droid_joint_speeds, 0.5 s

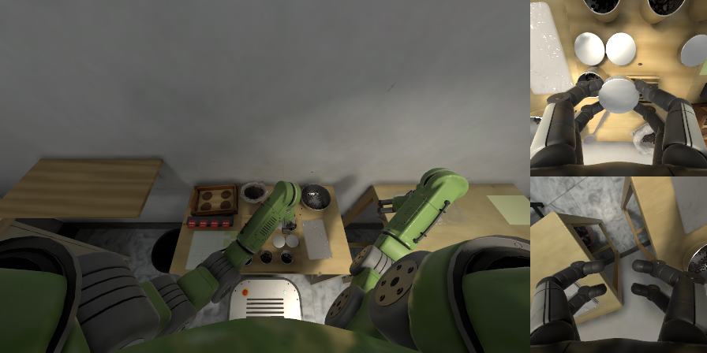R joints 46 -10 56 68 117 151 7, 368 -494 188, 0 0 -100, 43 90 0, 34, tips 18 -25 131, 18 25 131, -18 25 130, -18 -25 130. L joints -41 0 25 81 128 136 79, 386 -69 100, 0 1 -100, 1 100 1, 41, tips 19 29 145, 18 -28 146, -18 -28 146, -18 29 146. Torso joints 769. Base. Head 0 55. Camera 105 -3 855, 57 0 -82, 0 -100 0

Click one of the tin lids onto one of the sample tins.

[0.00, -0.01, 0.01, 0.00, 0.00, 0.00, 0.00, 0.73, 0.000, 0.000, 0.000, 0.000, 0.000, 0.000, 0.000, 0.000, 0.000, 0.000, 0.000, 0.000, -0.05, 0.43, -0.18, -0.36, 0.13, -0.20, 0.18, 0.79, 0.000, 0.000, 0.000, 0.000, 0.000, 0.000, 0.000, 0.000, 0.000, 0.000, 0.000, 0.000, 0.000, 0.000, 0.000, 0.000, 0.00, 0.00]
